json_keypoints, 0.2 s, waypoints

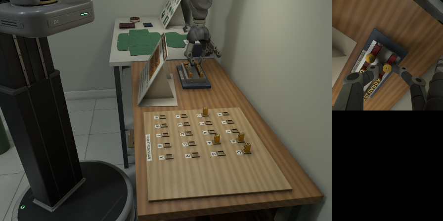R 408 567 886, 0 0 -100, 46 89 0, 20, tips 0 -24 176, 30 125 157, 0 19 178, -30 124 158. Base. Camera 842 -622 1372, -38 76 -53, 89 45 0
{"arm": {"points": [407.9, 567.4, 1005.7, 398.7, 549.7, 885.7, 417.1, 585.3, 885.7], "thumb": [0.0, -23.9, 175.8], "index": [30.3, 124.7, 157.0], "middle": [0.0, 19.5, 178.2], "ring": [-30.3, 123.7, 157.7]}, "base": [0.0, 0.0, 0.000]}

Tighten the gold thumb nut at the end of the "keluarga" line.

{"arm": {"points": [407.4, 566.9, 1005.4, 399.8, 557.9, 885.4, 414.9, 576.0, 885.4], "thumb": [0.0, -0.9, 165.7], "index": [30.3, 116.7, 164.0], "middle": [0.0, -13.5, 161.2], "ring": [-30.3, 117.3, 163.1]}, "base": [-0.1, 0.0, 0.000]}
